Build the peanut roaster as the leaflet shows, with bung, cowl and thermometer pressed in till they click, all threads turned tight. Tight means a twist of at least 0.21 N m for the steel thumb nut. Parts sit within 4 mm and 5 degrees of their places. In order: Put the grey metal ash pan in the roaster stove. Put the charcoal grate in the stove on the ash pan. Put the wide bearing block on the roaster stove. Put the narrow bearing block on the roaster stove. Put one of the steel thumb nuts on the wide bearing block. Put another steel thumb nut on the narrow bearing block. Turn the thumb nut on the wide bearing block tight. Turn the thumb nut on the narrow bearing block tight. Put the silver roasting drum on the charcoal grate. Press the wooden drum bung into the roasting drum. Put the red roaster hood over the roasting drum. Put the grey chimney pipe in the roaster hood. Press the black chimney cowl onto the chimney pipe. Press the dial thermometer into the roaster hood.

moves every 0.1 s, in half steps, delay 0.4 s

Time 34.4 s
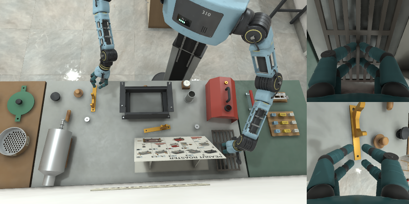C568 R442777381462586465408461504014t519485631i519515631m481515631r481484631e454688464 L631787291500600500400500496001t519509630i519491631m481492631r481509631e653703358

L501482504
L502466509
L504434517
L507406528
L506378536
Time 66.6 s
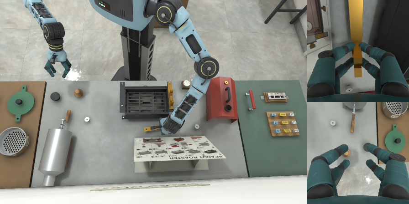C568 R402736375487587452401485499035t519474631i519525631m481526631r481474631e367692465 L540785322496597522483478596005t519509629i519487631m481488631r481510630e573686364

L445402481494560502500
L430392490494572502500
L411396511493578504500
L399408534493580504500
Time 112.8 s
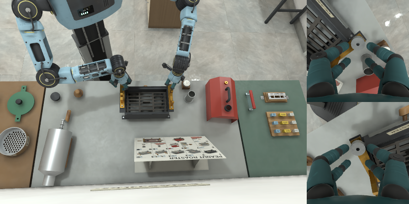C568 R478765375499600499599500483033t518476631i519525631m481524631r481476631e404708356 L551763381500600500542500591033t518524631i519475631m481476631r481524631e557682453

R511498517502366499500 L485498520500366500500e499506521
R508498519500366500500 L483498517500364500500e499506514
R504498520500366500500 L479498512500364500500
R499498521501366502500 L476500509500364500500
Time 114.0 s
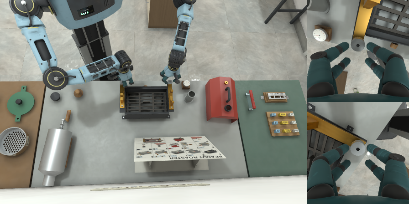C568 R482765383500600499432501573033t518476631i519525631m481524631r481476631e418691345 L545763387499600499412499453032t518524631i519476631m481476631r481524631e554689460

R496498501500490500500 L497500500499490498500
hold
hold
R500500500500512500500t500506500i500494500m500495500r500505500 L498498504502512499500t500495500i500505500m500506500r500495500
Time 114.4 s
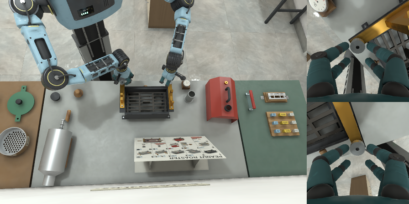C568 R479765384500600500403500523033t518476631i519525631m481524631r481476631e419688344 L543765385499600499452499412032t518524631i519476631m481476631r481524631e552692459

R504500499500530500500t500512500i500488500m500489500r500511500 L499498506502530499500t500489500i500511500m500512500r500489500
R510500497499566498500t500512500i500488500r500511500e501512507 L503498510502566499500t500489500i500511500m500512500r500489500
R512500493499602498500t500501499i500499499m500500499r500501500e496520511 L509498514500600500500t500499499i500502499m500502499r500498499
R512500490499624498500t500505496i500489495m500495497r500505497 L514500514500624500500t500495497i500511495m500507496r500493496
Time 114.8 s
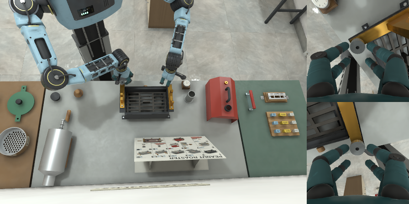C568 R479765384500600500402500522033t518476631i519525631m481524631r481476631e419688344 L543766385500600499454499411032t518524631i519476631m481476631r481524631e552692459

R511502485500634500500t500511494i500481491m500488494r500512493 L517500512500634500500t500489494i500520491m500513492r500486493e514476501
R509500482500636500500t500514494i500478491m500483493r500517492 L518498506500636500500t500487495i500521491m500516492r500484493e513476497
R505498481500636500500t500516495i500477491m500485494r500515494 L520498502500636500500t500484494i500522491m500514494r500486494e511478494
R499498480499634498500m500491497r500509497 L519498498500634500500t500485495m500509496r500491496e508482491
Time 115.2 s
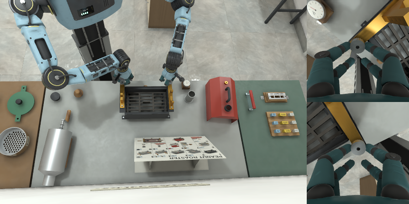C568 R481765383500600500421500561024t518480632i519521632m481516630r481484631e418691345 L544765386500600500421500439024t518520631i519479632m481485631r481515630e554690460

R495498481499634498500 L518498493499634498500
R490498482499634498500t500515494i500477490m500492496 L515496490499634498500
R488498482500636500500 L514498486500636500500
R483498486500636500500 L509498482500636500500
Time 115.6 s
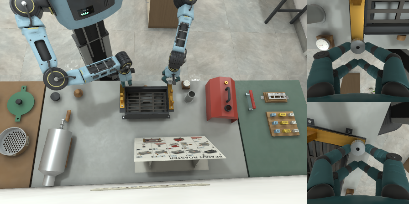C568 R483766380499600500492500600021t518481631i519519631m481506626r481494626e415696348 L548766387500600500402500518022t518519630i519481630m481495626r481506626e556686460

R480500488500636500500 L505498481500636500500
R478500492498634501500 L501498479499636498500e500488472
R477498498498634501500 L496498480499636498500
R477498501499636498500 L493496479499634498500
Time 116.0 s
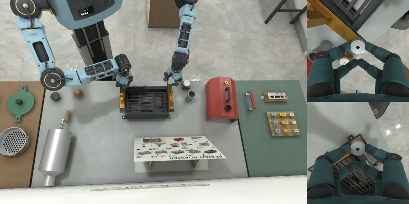C568 R482766376500600500568500574021t518481631i519519631m481506627r481494627e410702352 L551766385499600500446500584021t518519630i519481630m481495626r481506626e556684457

R477498506499636498500 L489496480500634500500
R478498511499636498500e475532539 L484498484500634500500
R480500514500634500500 L481498487500636500500
R484500518500634500500 L478498489499636498500e499490480
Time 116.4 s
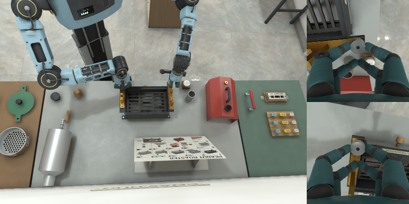C568 R478766375499600500600501500021t518481631i519519631m481506627r481494627e404708357 L552766382499600500526501596021t518518630i519481630m481495626r481506626e556682453

R487498519500634500500 L476498493499634498500e500488482
R491498520500624500500 L477498498500624500500
R494498518500608500500 L480498501500606500500
R497498513500570500500 L486498501500570500500
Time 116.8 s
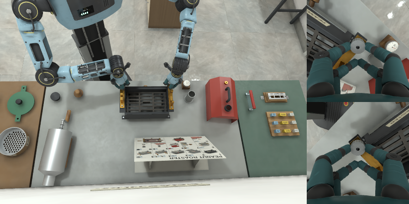C568 R475766376500600500567500426021t518481631i519519631m481506627r481494627e399714365 L549766379499600500589501546021t518519630i519481630m481495626r481506626e556682449

hold
hold
hold
hold
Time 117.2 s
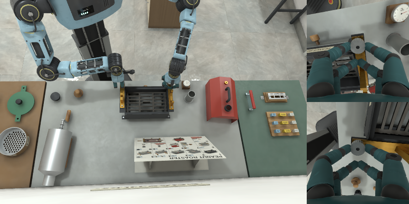C568 R474766379500600501501501400021t518481631i519519631m481506627r481494627e398719374 L546766378499600500597501475021t518518630i519481630m481495626r481506626e556680448

Rt500508498i500488496m500496498r500504498 Lt500493498i500512496m500504498r500496498
R497498500500498500500t500499500i500499500m500501500r500501500 L497496500500496500500t499500500i500499500m500499500r500499500
R497498500500488500500t500498500i500502500m500502500r500498500 L498496501500488500500t500502500i500498500m500498500r500502500
R497500497500472500500t500496500i500504500m500504500r500496500 L502494499500472500500t500504500i500496500m500496500r500504500
R500500490500436500500t500495500i500505500m500510502r500489502 L507490499500436500500t500504500i500496500m500496500r500505500
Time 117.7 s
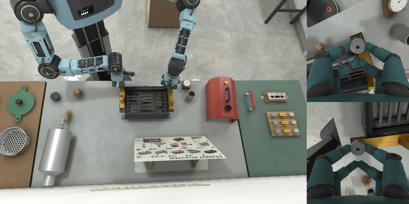C568 R474766380500600501493501400022t518481631i519519631m481506627r481494627e398719375 L546766378499600500594501467022t519519630i519481631m481494626r481506627e556680448

R500500484500400500500t500495500i500505500m500512503r500487503 L514486501500400500500i500498500
R505500481500376500500t500499500i500501500m500512503r500488503e512464436 L518486506500376500500t500501500m500491502r500509502e502500509
R509500482500368500500m500508502r500491502e516462435 L519488508500368500500m500489503r500510503e503500510
R513498484502366499500i500499500m500505501 L517492512500364500500m500489503r500510503e503502513
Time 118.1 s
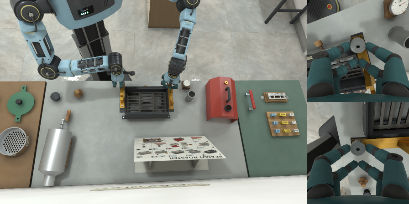C568 R474766379499600500510501400030t518477631i519523631m481511627r481490627e398718372 L546765378499600500599501484029t518523631i519477631m481491626r481510627e556680448

R514498489502366499500m500503501r500496501 L514496514500364500500m500492503r500507502e501506514
R516498492501366502500m500502501 L510498518500364500500r500505502
R517498496501366502500 L508498522500366500500m500497501
R518498500501364502500m500501500 L503498523500366500500m500498501
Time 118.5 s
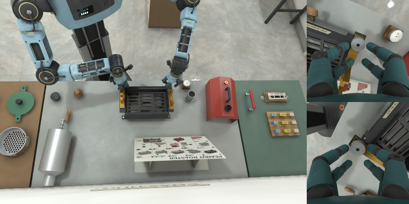C568 R476766376499600499577500436032t518476631i519524631m481522630r481478630e401712362 L550763379499600500581501558031t518524631i519476631m481481629r481519629e557680450

R519498505502364499500 L501498523500366500500t500501500
R518498509502366499500 L495498522500364500500i500499500e501506520
R514498514500366500500 L489500522500364500500e500506518
R511498517500366500500 L484500518498364501500e500506518
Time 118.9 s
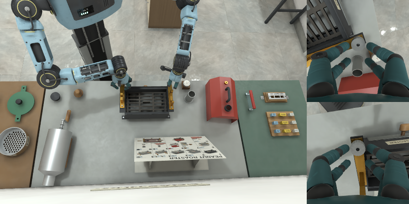C568 R479766375499600499599501514032t518476631i519524631m481524631r481476631e406706354 L552763382500600499512501599031t518524631i519476631m481477631r481524631e557682455

R508500519500364500500 L481498515498366501500
R505500522501364502500 L479498512500366500500
R501498523501366502500 L476498509501366502500
R495498522501366502500 L477500503500364500500
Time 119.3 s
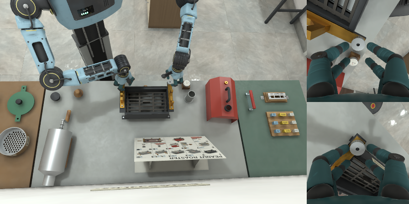C568 R482766377500600499557501582032t518476631i519524631m481524631r481476631e412700350 L551763386500600499435501576033t518525631i519476631m481476631r481524631e557683458

R491498520502366499500 L474500500500364500500e492516499
R485498520500364500500 L475504495500364500500e489518493
R483498517500366500500 L478510492500368500500e487522487
R482500512500376500500 L481514490500376500500e484526487
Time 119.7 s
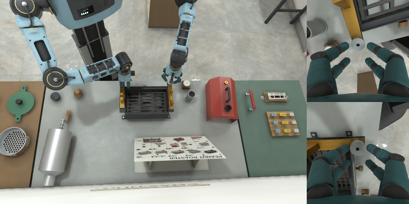C568 R483766381500600499477501597032t518476631i519524631m481524631r481476631e416695348 L548763387500600500400500503033t518525631i519475631m481476631r481524631e556686461

R482500510501394502500 L485512489500394500500
R485498504501432502500 L491506492500430500500
R491498502500466500500 L495502497500466500500
hold
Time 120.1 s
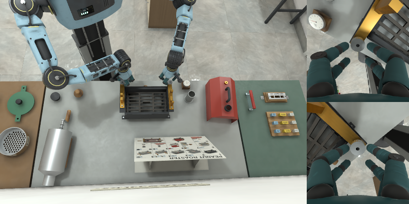C568 R481766384501600499414501550032t518476631i519524631m481524631r481476631e419689345 L544765386500600500429500430033t518525631i519475631m481476631r481524631e554689459

hold
hold
R501500502501514502500t501506500i500494500m500495500r500506500 L498500501499512498500t500495500i500505500m500506500r500494500
R503500500501530502500t501512500i500488500m500488500r500512500 L501500504499530498500t500489500i500511500m500513500r500488500
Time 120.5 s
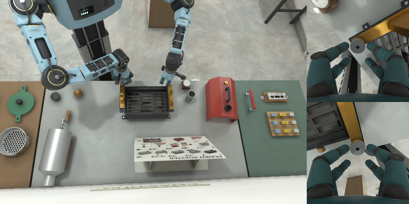C568 R479766384500600499402501521032t518476631i519524631m481524631r481476631e419687344 L543766385500600500454500411033t518525631i519475631m481476631r481524631e553691459

R507500496501566502500i500488500r500512500 L505498509499566498500t500489500i500511500
R511498494500600500500t500502499i500496498m500498499r500503499 L510498512500600500500t500496501i500501501m500506500r500494500
R512500490500626500500t500507496i500487494m500493496r500507496 L513498513500624500500t500497499i500505499m500503499r500497499e514478504
R511500485499634498500t500512493i500479489m500487492r500513492 L517500512500634500500t500491496i500514494m500510495r500490495e514476501
